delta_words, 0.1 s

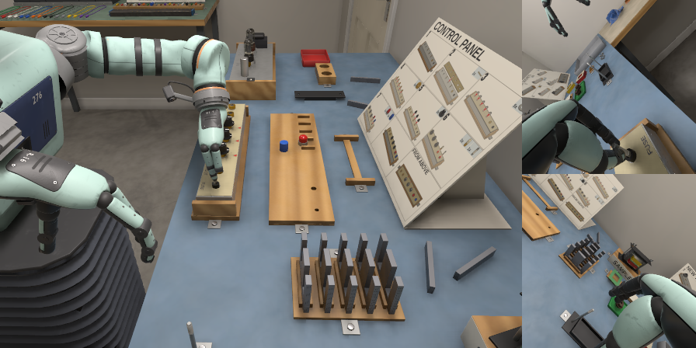R -163 261 244, -1 100 0, 100 1 -1, 81, tips 13 -10 103, 18 89 104, 3 90 105. L -90 385 535, 5 100 -6, -15 6 99, 0, tips 13 -31 104, 14 -46 106, 5 -37 60. Base. Camera 457, -1 59 81, 100 1 0

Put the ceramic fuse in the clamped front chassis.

R right 0 L down 6 away 2 tipnear 3t500499499i501502499m500500501
